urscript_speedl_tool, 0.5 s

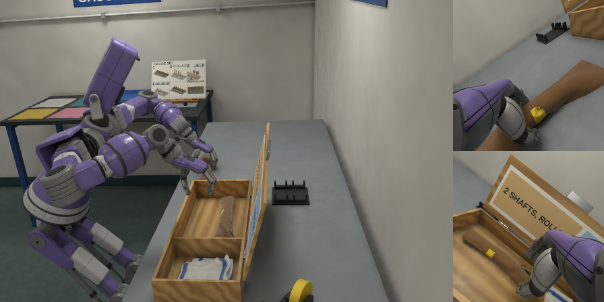R -126 594 1184, 5 100 -1, 100 -5 -1, 52, tips 15 13 124, 21 80 125, 4 80 126, -12 80 122. L -143 752 1726, -1 100 -6, -100 0 9, 40, tips 15 -19 124, 21 -74 125, 4 -74 125, -13 -73 122. Base. Camera 1628, -2 37 93, 100 6 0

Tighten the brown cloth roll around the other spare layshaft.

speedl(in_tool([0.000, 0.000, 0.000, 0.00, 0.00, 0.00]), a=5) # right
rq_move(118) # right
set_thumb([0.000, 0.000, 0.000]) # right
set_index([0.000, 0.000, 0.000]) # right
set_middle([0.000, 0.000, 0.000]) # right
set_ring([0.000, 0.000, 0.000]) # right
speedl(in_tool([0.000, 0.000, 0.000, 0.00, 0.00, 0.00]), a=5) # left
rq_move(208) # left
set_thumb([0.000, -0.011, 0.000]) # left
set_index([0.000, 0.013, 0.000]) # left
set_middle([0.000, 0.015, 0.000]) # left
set_ring([0.000, 0.018, 0.000]) # left
set_base([0.000, 0.000, 0.000])
